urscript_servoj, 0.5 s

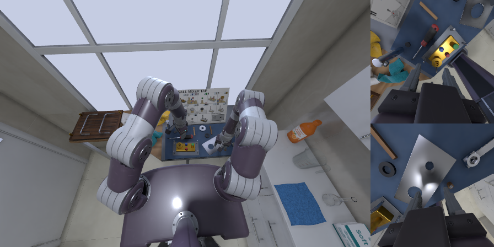R joints 20 45 45 93 -1 -4 4, 341 -292 62, 2 0 -100, -40 -92 0, 56. L joints -31 44 11 104 -1 22 -31, 395 -8 194, -1 2 -100, -89 -45 0, 56. Torso joints 928. Base. Camera 12 -8 920, 53 -4 -84, -9 -100 0
servoj([0.3524, 0.7868, 0.7859, 1.6152, -0.0186, -0.0649, 0.0741]) # right
rq_move(102) # right
servoj([-0.5361, 0.7615, 0.1987, 1.8134, -0.0249, 0.3802, -0.5418]) # left
rq_move(103) # left
set_torso([0.928])
set_base([0.000, 0.000, 0.0000])

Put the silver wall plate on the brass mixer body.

servoj([0.4526, 0.9113, 0.5556, 1.6686, -0.2364, -0.0118, -0.5683]) # right
servoj([-0.7775, 1.0294, 0.1411, 1.5248, 0.0037, 0.4510, -0.8965]) # left
set_base([0.000, 0.000, -0.0003])
